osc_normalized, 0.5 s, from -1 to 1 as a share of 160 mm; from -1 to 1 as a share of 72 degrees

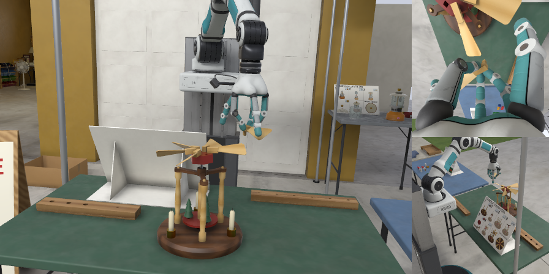R 685 206 331, -1 0 -100, -58 81 1, 9, tips 0 -12 146, 89 -29 145, 7 11 146, -7 10 146, -100 -32 140. Base. Camera 1734 235 529, -97 -14 -22, -15 99 3

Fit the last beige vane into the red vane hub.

[0.408, -0.564, -0.075, 0.005, -0.005, 0.082, 1.00, 0.000, 0.000, 0.000, 0.000, 0.000, 0.000, 0.008, -0.002, 0.000, -0.007, -0.002, -0.002, 0.000, 0.000, 0.000, 0.000, 0.000, 0.000]
